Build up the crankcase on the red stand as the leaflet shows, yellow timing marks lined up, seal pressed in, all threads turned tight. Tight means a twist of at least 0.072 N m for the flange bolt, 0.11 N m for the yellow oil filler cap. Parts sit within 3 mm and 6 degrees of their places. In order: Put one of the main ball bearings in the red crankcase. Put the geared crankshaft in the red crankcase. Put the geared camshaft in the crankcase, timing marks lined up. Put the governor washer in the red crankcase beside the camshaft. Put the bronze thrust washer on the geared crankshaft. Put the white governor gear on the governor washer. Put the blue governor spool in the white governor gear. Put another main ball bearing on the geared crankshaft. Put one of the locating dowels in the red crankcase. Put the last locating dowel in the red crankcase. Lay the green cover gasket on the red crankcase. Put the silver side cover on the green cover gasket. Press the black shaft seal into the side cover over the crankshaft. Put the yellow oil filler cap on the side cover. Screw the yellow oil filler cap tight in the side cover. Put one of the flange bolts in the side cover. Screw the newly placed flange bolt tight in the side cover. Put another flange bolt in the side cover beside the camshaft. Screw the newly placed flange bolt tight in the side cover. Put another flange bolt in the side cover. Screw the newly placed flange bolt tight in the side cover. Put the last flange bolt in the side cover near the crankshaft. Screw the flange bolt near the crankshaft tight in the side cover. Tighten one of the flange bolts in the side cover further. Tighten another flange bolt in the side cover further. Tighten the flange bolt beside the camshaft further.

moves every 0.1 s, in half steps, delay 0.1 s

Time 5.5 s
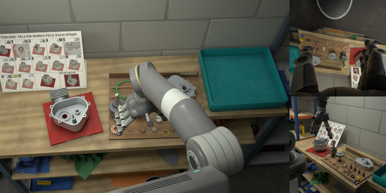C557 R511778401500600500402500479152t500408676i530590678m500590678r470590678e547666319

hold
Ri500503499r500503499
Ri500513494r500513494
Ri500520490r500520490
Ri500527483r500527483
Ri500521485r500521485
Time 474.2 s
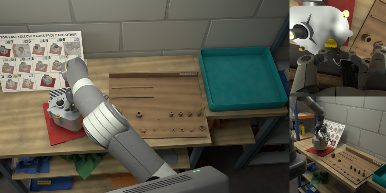C557 R448819436500600500588500547007t500484658i530612667m500514660r470607669e486703357

R499500502500398500500
R499500502500400500500
R500500500500400500500i500506495m500501500r500506496
R500498500500422500500i500510492r500511492
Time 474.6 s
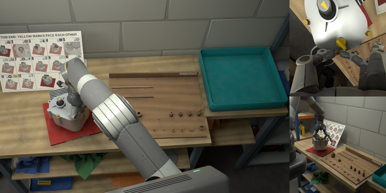C557 R448819436500600501529499596011t500482657i530611668m500516660r470609668e492701362

R500498500500464500500r500512492
Ri500508494r500509493
Rr500506495
Ri500505496
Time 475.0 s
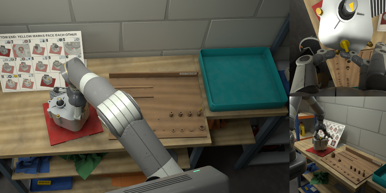C557 R448819436500600501514499599012t500482657i530618663m500516660r470620661e493700363

R502500501500500500500t500505501i500507494m500495500r500505496
R501502502500498500500
Rm500495500
R500500500500504500500t500499500m500498500
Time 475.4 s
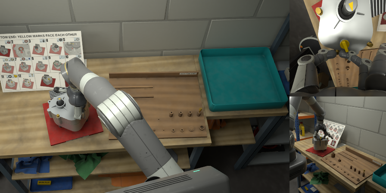C557 R448819436500600501513499599005t500485659i530624657m500513661r470624658e494700364

R500502500500530500500t500501498i500499500m500497498r500499500
R500502500500570500500t500503498i500497503m500495497r500496503
R500502500500596500500t500503498i500494505r500493506
R501502498499604502500i500492506r500494505
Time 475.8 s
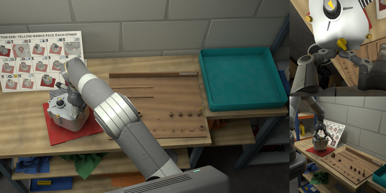C557 R448819437500600501556499583004t500484658i530622660m500512660r470621660e490702361

R501502498499604502500i500493505r500492506
R501502498500602500500t500503499i500493505r500493505e466518472
R499500498500578500500i500493505m500494497r500492505
R499500498500536500500t500504498i500492505m500493496r500492505
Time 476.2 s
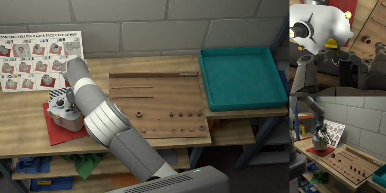C557 R449819437500600500597500524004t500485657i530612667m500513660r470611667e484704356

Rt500504498i500492505m500492496r500492505
Ri500492505m500491495r500492504
Rt500505498i500492505r500492504
R499500498500496500500t500502499i500498501m500495498r500498501
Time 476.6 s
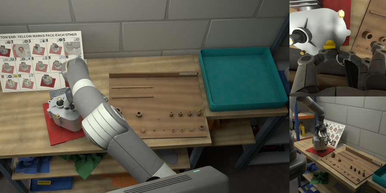C557 R449819437500600500598500521004t500485658i530602673m500513660r470601673e484705356

R499500498500492500500t500499500i500505497m500499500r500505498
R499500498500466500500t500498500m500501500r500506497
R498500499500430500500t500497500m500503500
R498500499500406500500t500497500m500503500
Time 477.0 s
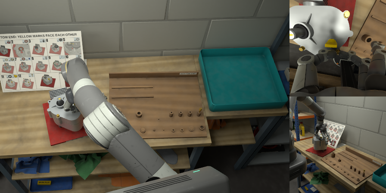C557 R448819436500600500588500547007t500484658i530606670m500514660r470606671e486703357

R499500502500398500500
R499500502501398498500
R500500500500400500500i500505497m500501500r500505497
R500500500500424500500t500499500i500511492r500511492
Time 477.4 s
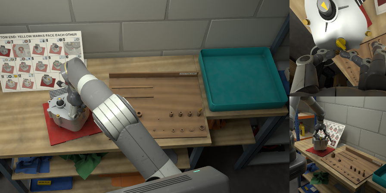C557 R448819436500600500529500596011t500482658i530608670m500516660r470607670e492701363

R502500501500466500500i500513490r500513491
R500500500500492500500i500511491r500511492
Ri500508494r500508494
hold
